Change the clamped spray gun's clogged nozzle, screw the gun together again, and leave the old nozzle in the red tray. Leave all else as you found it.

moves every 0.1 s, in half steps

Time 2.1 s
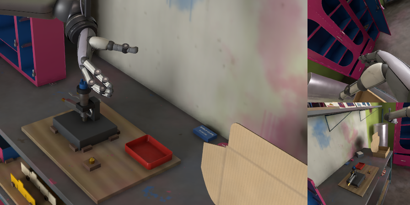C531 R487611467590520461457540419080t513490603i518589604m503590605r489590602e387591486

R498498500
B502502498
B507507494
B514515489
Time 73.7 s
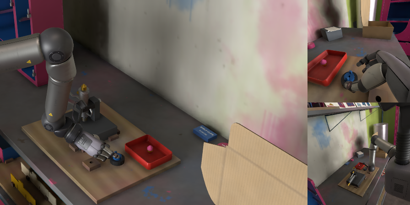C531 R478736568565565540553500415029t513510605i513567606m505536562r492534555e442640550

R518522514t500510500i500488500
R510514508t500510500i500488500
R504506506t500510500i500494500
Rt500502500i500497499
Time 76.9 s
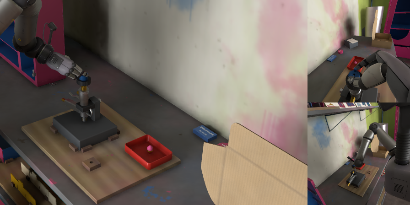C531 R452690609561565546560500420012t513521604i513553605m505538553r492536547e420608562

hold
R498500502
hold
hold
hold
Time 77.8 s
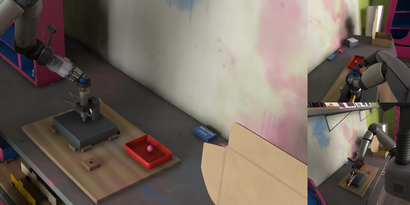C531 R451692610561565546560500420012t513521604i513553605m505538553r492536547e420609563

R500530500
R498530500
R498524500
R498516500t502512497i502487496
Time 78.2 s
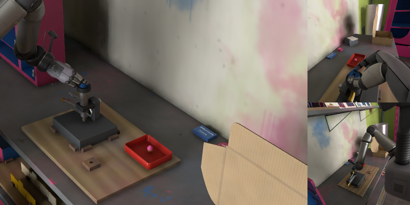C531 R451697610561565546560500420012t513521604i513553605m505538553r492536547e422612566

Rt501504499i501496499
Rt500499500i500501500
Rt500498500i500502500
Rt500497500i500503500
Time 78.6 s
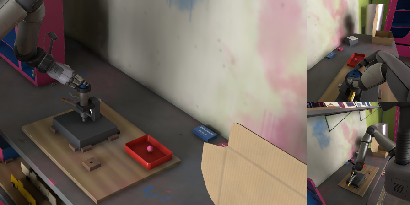C531 R451698610561565546560500420015t513519604i513556606m505538553r492536547e422612567

Rt500496500i500504500
Rt500490500i500512500m500499504r500499504
Rt500493500m500498506r500499505
Rm500499506r500500506
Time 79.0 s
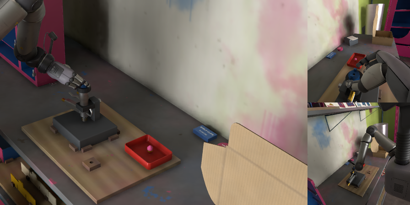C531 R452698610561565546560500420028t513511604i513567606m505536557r492535551e422612567

Rm500500505r500499505
Rm500500504
Rr500499502
hold
Rr500500501
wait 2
R498498500496498504500
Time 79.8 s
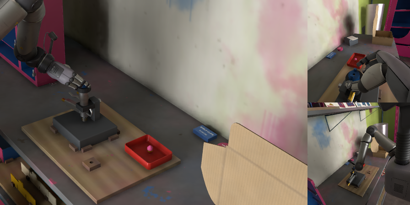C531 R452698610561565546560500420029t513510604i513568606m505536562r492534556e422612567

R498494502492496508500
R500490502484494516500
R500488502479492525500
R502486502473492531500
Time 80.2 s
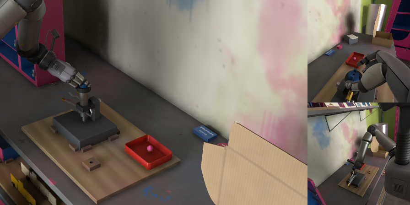C531 R452697610554572542562499422029t513510604i513568606m505536562r492534556e422611564

R502486504471490533500
R502484504469490533500
R502486504469490533500
R502484504469490533500
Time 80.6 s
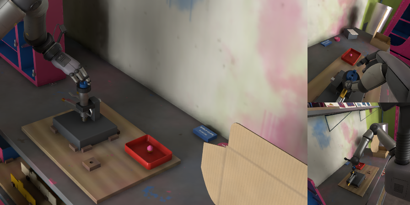C531 R452695610537587531567498426029t513510604i513568606m505536562r492534556e423609559

R502486504469488535500
R502486506469488535500
R502490508469488533500
R500490510469490533500
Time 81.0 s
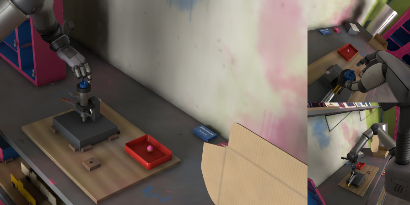C531 R452694610518597516572498430029t513510604i513568606m505536562r492534556e425610558

R500492512471490531500
R500494510477492527500
R498496508482494518500
R498496504
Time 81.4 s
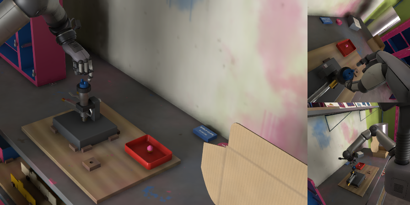C531 R452693611502600502575500434029t513510604i513568606m505536562r492534556e426613560

hold
R498498500498500502500
hold
hold
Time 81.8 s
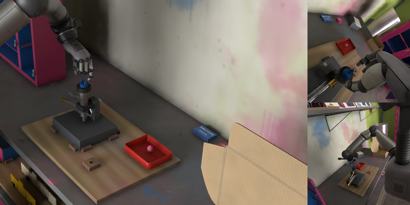C531 R451693611500600500575500434029t513510604i513568606m505536562r492534556e426614561

hold
Ri500501500m500500501
Rt500495501i501506501m499501510
Rt500488501i504512501m499512529
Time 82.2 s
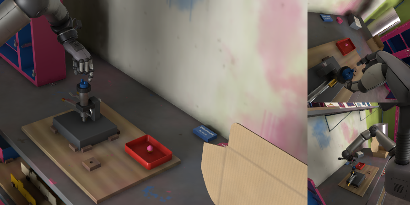C531 R451693611499600500575500434034t513508605i513572606m505536569r492534556e426614561

Rt500482500i505517499m499531539
Rt500484498i503514498m500548531
Ri504509498m501538514
Rm501524502
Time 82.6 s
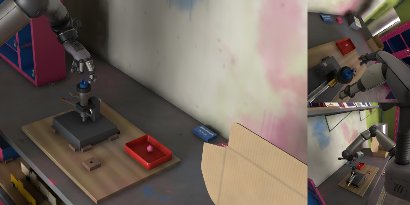C531 R452693611499600500575500434080t513490603i519589604m505582606r492534556e426614561

Rm501511499
hold
hold
R498506500t500509501i500492501m500491500
R498514500i500488501m500488500
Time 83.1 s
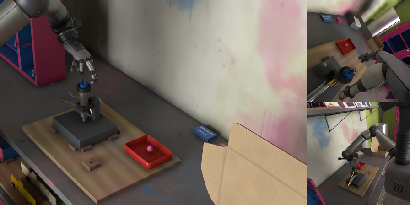C531 R452693611499600500575500434080t513491604i520587605m505588605r492534556e426614561

R498528500t500508501i500492501m500489500
R500538498t500506500i500496500m500495500
R500542498t500505501i500499500m500499500
R498540498t500514500i500494500m500495499r500500498
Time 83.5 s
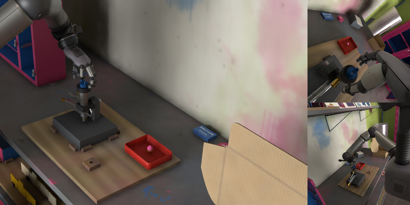C531 R452698611499600500575500434064t513501605i520578606m505577605r492534556e427616562

R498528500t500507500m500493500r500501500
R498518500t500509499i500490499m500488500r500500501
R498508500t500504500i500490500m500489501r500500501
Rt500504500i500494500m500495500
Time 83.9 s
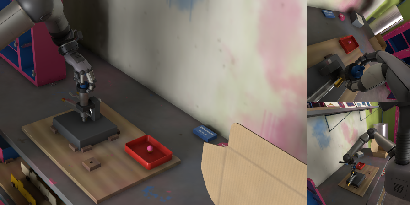C531 R452702611499600500575500434045t513511604i520569605m505568605r492534556e428618564

Rt500503500i500495500m500500499
Rt500508499m500495498r500500499
R496500502500502500500t501522495i499490498m500488497r500500498
R498500500500508498500t503533490i498483496m500482495r500500497
R498500500500518498500t503531490
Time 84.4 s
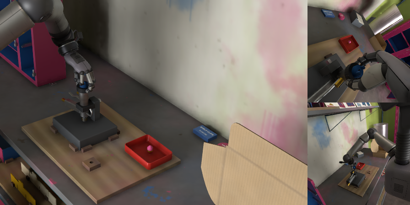C531 R452703611500600500575500433037t512515604i520564605m505564605r492534554e428618564

R498500500500532500500t503530491r500500498
R498502502500550500500t503526493i499486497m499485496r500500498
R498500502500570500500t503522495i499488498m499488497r500500498
R498500500500594500500t502517497i499491499m499490498r500500498
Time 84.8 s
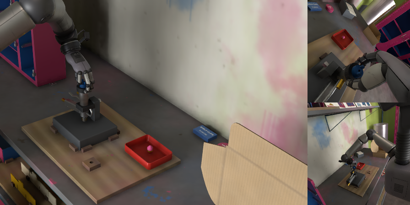C531 R452703611500600500560500420037t512514604i520564605m505564605r492534551e428621567

R498500500500616500500t502513498i499493499m500492499r500500498
R498502500500630500500t502510498i499494499m500493499r500500498
R496502502498636500500t502509499i499495499m500494499r500501498
R496502502498638500500
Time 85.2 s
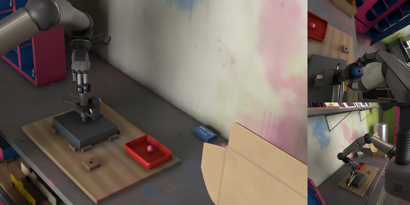C531 R452703611500600500490500400038t512513604i520564605m505564605r492534549e430628572

R496500502498638500500t502514498i499493499m500492498r500501499
R498500502500638498500t502517497i499491499m500490498r500501499
R498502502500638498500t501518497i499490499e539532443
R498502500500640500500t501517497e548538413
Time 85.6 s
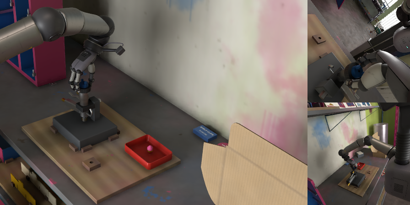C531 R452703611501600500423500436037t513514604i520565605m505564605r492536547e434634568

R498502500500640500500t501516497e553548385
R498502500500640500500t501515497i498492499m500492498e547546371
R498500500500640500500t501514498i498493499m500493498
R498500500500640500500i499494499
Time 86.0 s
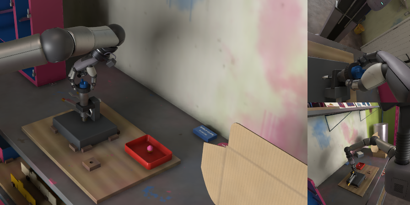C531 R452703611501600500401501510038t513513604i520564605m505563605r492536547e442640549

R498500500500640500500t501513498
R498502500500640500500t502514498
R498500500502636500500
R498500500502616500500t502515498i499493499
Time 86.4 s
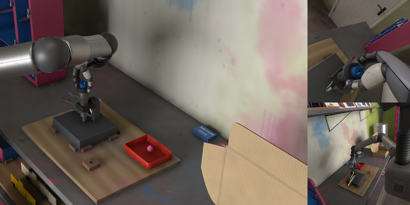C531 R452703611500600499437501578038t513513604i520564605m505564605r492536547e441637531

R498500500502590500500t501511498i499495499m500494499e479468445
R496500500502556500500t500504500i500498500m500498500
Rt500499500i500501500m500501500
Rt501498500i500502500m500502500
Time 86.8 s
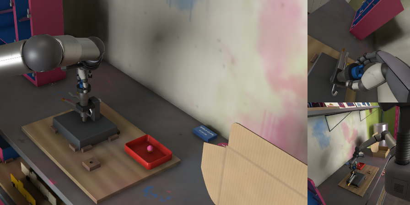C531 R452703611500600500473500596040t511512605i521565605m505565606r492536547e439632524

R498500502500504500500t501497500i500503500m500503500
R498500502t501496500i500504500m500504500
Rt500493500i500507500m500507500r500499504
Rt500495500r500498505
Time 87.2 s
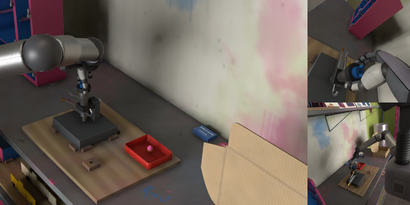C531 R452703611499600500475500597049t512508605i520570605m505570606r492535548e438632524

Rr500498505
Rr500499504
R498498500500488500500r500500503
R498498500500466500500
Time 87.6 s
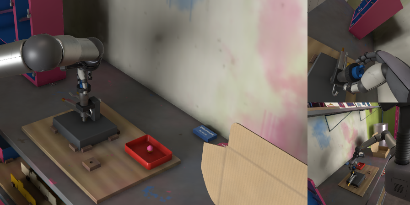C531 R452703611500600500474500597056t512505605i520573605m505573606r492533554e439632524

R498498500500436500500t500501500
R498500500500404500500r500500501
R498500502500380500500
R498498504500366500500
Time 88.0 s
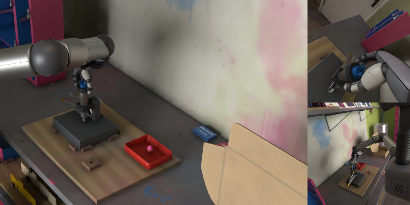C531 R452703611500600499434501575055t512505605i520573605m505573606r492534555e442638531

R496498504502362502500
R496496502502360502500
R496498500500362502500
R496496500500362502500
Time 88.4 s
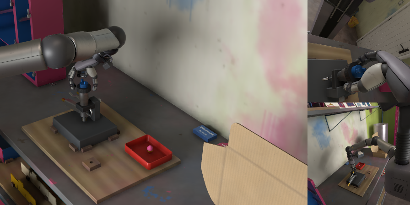C531 R452703611500600500400500505055t512505605i520573605m505573606r492534555e442642550

R496496500498362500500
R496496500500362500500
R496496500500362500500
R496498500500362500500e469458553
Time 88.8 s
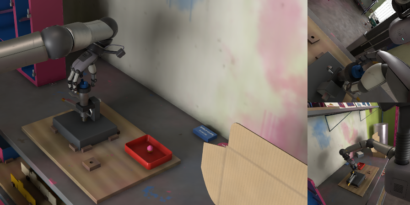C531 R452703611500600500420500440055t512505605i520573605m505573606r492534555e439643564

R498498500498362500500e463436545
R498496500498362500500e465426527
R498496498498362500500
R498496498500362502500
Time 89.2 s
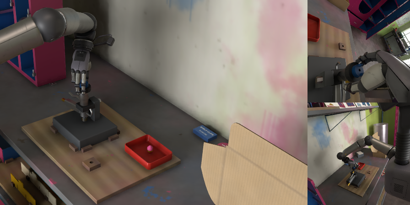C531 R452703611500600500496500400055t512505605i520573605m505573606r492534555e434632569

R498498498500362502500
R498498500500362502500
R496498500500362500500
R496498500500362500500
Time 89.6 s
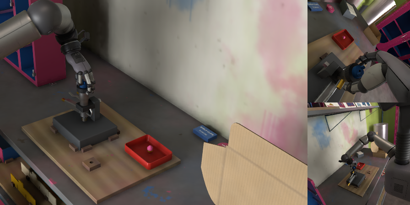C531 R452703611500600500568500427055t512505605i520573605m505573606r492534555e433625561

R496498500500362500500
R496498500500362500500
R496498500500362500500
R496498500500362500500
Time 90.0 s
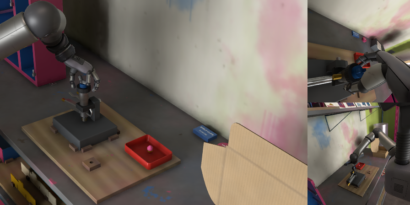C531 R452703611500600500600500498055t512505605i520573605m505573606r492534555e435621546

R496498500500362500500
R496498500500362500500
R498498502500374500500t500508500i499492500m500491500e500526408
R498498502502396500500t501504500i499498500m500498499
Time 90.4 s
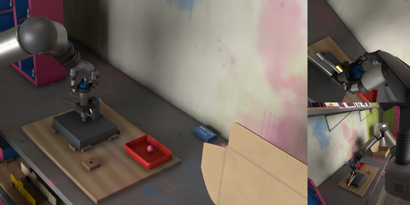C531 R452703611499600499573501569052t512507605i520571605m505571606r492534555e436624528

R498498504502428500500t501516499i499493500m500493499r500500498
R500498502502460498500t500504500i500495500m500495500r499500500
R498498502t500499500r500500501
Rt500506499m500498499r500500501
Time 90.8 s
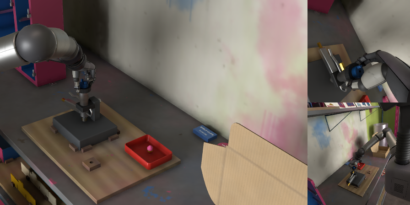C531 R452703611500600500548500588041t513512605i520566606m505566606r491534555e436626523

R498500502498510500500t501522495i499492498m500492497r500500498
R498498500500532500500t502534490i499486497m500487496
R498498502500562500500i499486497r500500497
R500498502500594500500t502530491i499485497m500486496r500500498
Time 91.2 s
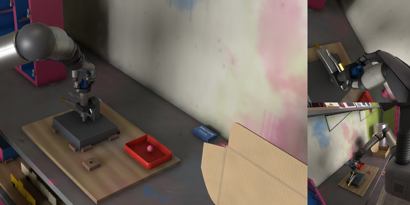C531 R452703611500600500560501580037t513516604i520564605m505566605r491534553e436625525

R500498502500616498500t502526493i498487498m499487497r500500498
R500498502500630498500t502522494i498489498m499489497r500500498
R500498502500634498500t502518496i498492499m499491498r500500498e495484612
R500498500500636498500t501514497i499494499m500493499r500500498
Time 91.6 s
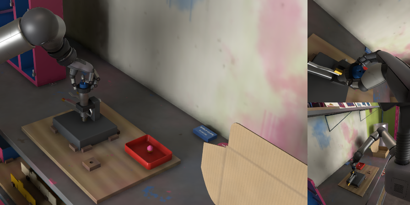C531 R452703611499600500597501524037t513515605i520564605m505565605r491534551e435621540

R500498500500634498500t501512498i499495499m500495499r500501498
R498498500500634498500t501511498i499496499r500501498
R498498500500634498500t501512498r500501498
R496498500498634498500t502516497i499494500m500494499
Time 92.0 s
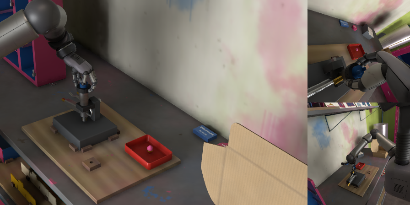C531 R452703611499600500586501449038t513514604i520565605m505565605r491535548e434623557

R496498500498634498500t502520496i499492499m500492498r500501499
R496498500498634498500t502521496i499491499m500491498
R496498500500634498500r500501499
R496498498500634498500t502519496
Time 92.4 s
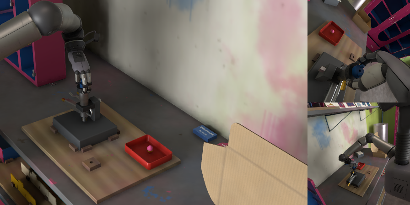C531 R452703611500600500526500404037t513515605i520565605m505566605r491536547e433629567

R496498498500632500500t501518496
R496498500500632500500t501516497i499492499m500491498
R496498500500634500500m500492498
R496498500500634498500t501515497
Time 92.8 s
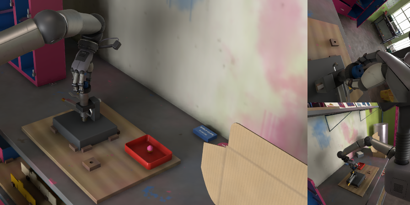C531 R452703611500600500452500412038t514515605i520565606m505566605r491536547e435636569

R496498500500634500500
R496498500498634500500t500515497
R496498500498634500500e534520411
R496500502498634500500e533526387
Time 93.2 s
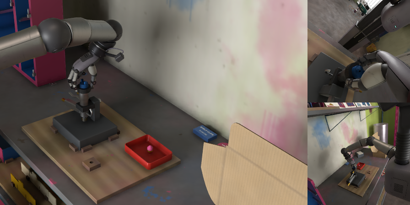C531 R452703611500600500405500470038t514515605i520565606m505565605r491536547e439638560

R496498502500634500500
R496498502500634500500
R496498502500634498500
R496498502500634500500
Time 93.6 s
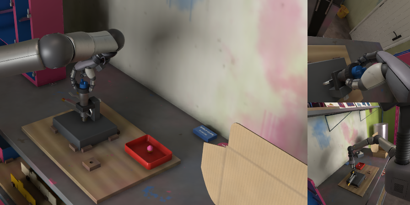C531 R452703611500600499410501544038t513515605i520565606m505565605r491536547e442639540

R496498502500624500500
R498498502502602500500
R498498504502572500500t500508499i500496499m500496499e487484452
R498498504502540500500t501500500i500501500m500499500
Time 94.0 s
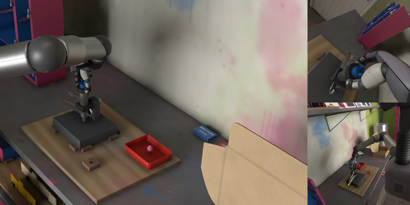C531 R452703611500600499449501586038t513514605i520565606m505565605r491536547e440634527

Rt501499500i500502500m500502500
Rt501498500i500503500m500503500
Rt500497500i500504500m500504500
Rt500493500i500507500m500507500r500499502
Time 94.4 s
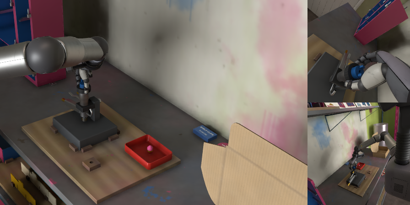C531 R452703611500600500460500592043t513511605i520567605m505568605r491536547e440634526

Rm500505500r500498505
Rr500498506
R498500500500496500500t500499500r500499505
R498500500500480500500r500500504
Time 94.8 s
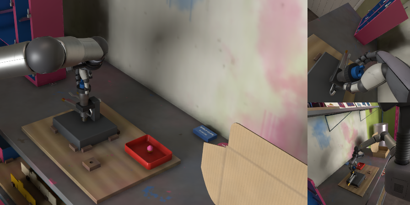C531 R452703611500600500459500591055t513505605i520573605m505573605r491534552e440634526

R498500500500456500500
R498498500498422500500r500500502
R498498502498394500500
R498498502500374502500
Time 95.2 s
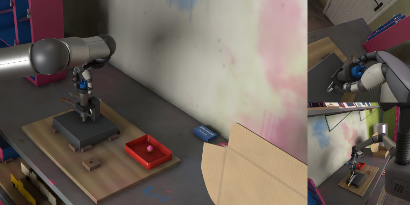C531 R452703611501600499429501571055t513505605i520573605m505573605r491534555e442638532

R496498502500368502500
R496498502502366502500
R496498500500366502500
R496498500500366502500
